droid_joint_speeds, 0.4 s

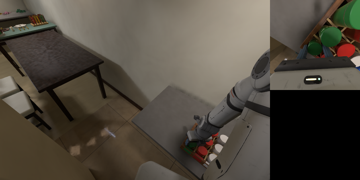R joints 2 28 143 1 10 -30, 379 -13 63, 0 0 -100, 45 -89 0, 52. Torso joints 539. Base. Camera -3 184 773, 64 30 -71, 42 -91 0

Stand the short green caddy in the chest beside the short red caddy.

[0.00, -0.02, 0.00, 0.00, 0.02, 0.00, 0.41, 0.000, 0.000, 0.000, 0.000]
